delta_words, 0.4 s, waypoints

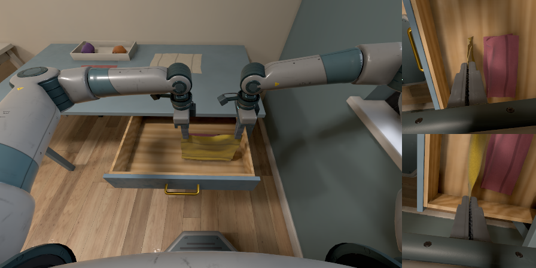R 149 528 403, 0 100 -1, 0 1 100, 3. L -63 528 403, 0 100 -1, 0 1 100, 2. Base. Head 0 52. Camera 1433, 0 79 61, 100 0 0

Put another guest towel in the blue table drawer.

R left 1 down 98 near 97 tipnear 6 L left 1 down 98 near 97 tipnear 6 close 1 B500500500
